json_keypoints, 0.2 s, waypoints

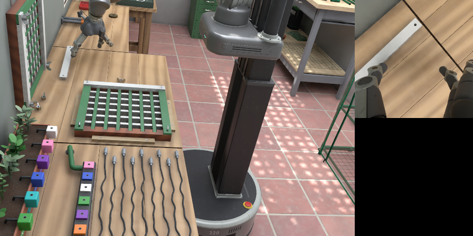R 640 -279 837, 20 -25 -95, -70 -71 4, 136, tips 0 -81 177, 30 124 157, 0 78 178, -30 121 160. Base. Camera 484 1468 1600, -16 -83 -54, -99 10 13
{"arm": {"points": [615.7, -248.7, 950.6, 694.1, -223.6, 833.5, 585.2, -335.0, 840.5], "thumb": [0.0, -81.4, 176.6], "index": [30.3, 124.5, 157.3], "middle": [0.0, 77.9, 178.3], "ring": [-30.3, 121.2, 160.2]}, "base": [0.0, 0.0, 0.000]}

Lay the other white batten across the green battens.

{"arm": {"points": [630.6, -245.4, 951.6, 702.0, -229.2, 833.8, 598.3, -321.5, 840.2], "thumb": [0.0, -73.9, 175.6], "index": [30.3, 123.8, 157.5], "middle": [0.0, 66.3, 177.8], "ring": [-30.3, 124.6, 156.8]}, "base": [0.2, 0.0, 0.000]}
